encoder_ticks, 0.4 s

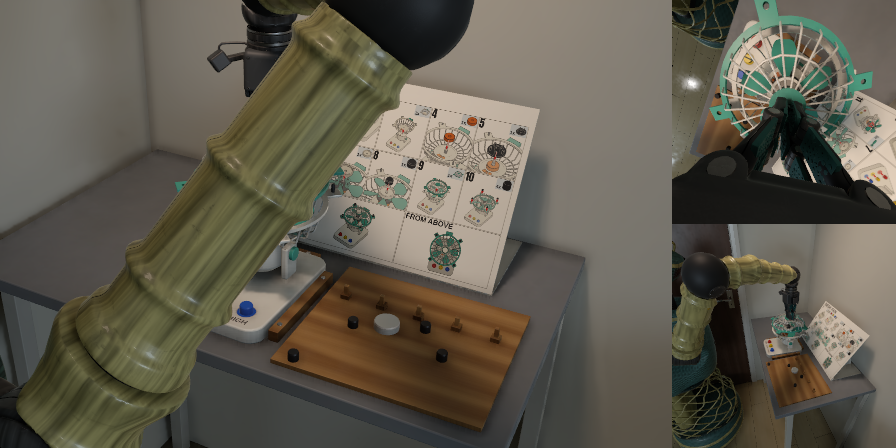R joints 161 33 30 107 -39 -75 121, 640 -240 1059, 0 -1 -100, 100 7 0, 5. Torso joints 429. Camera -397 -619 1543, 84 23 -49, 28 -96 4
3883,2426,2385,3271,1600,1191,3427,5,429

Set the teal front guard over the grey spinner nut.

3869,2432,2382,3290,1582,1217,3436,0,430
